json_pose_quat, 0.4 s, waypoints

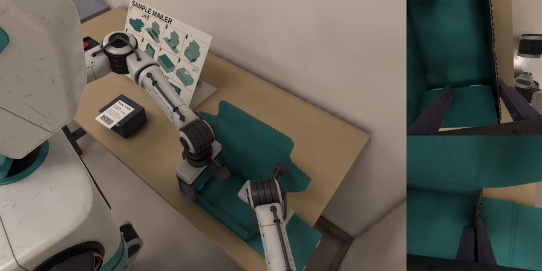R 487 -220 18, 31 6 -95, 20 -98 0, 2. L 390 -45 51, 8 5 -100, -97 -21 -9, 86. Base. Camera 144 -365 790, 39 49 -78, 78 -62 0
{"right": {"position": [0.487, -0.220, 0.018], "rotation": [0.016, -0.982, -0.099, -0.160], "gripper": 0.002}, "left": {"position": [0.390, -0.045, 0.051], "rotation": [0.045, -0.778, 0.627, -0.014], "gripper": 0.086}, "base": [0.000, 0.000, 0.000]}

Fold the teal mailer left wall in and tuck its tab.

{"right": {"position": [0.484, -0.224, 0.002], "rotation": [0.012, -0.984, -0.107, -0.145], "gripper": 0.000}, "left": {"position": [0.391, -0.036, 0.031], "rotation": [0.048, -0.773, 0.631, 0.043]}}
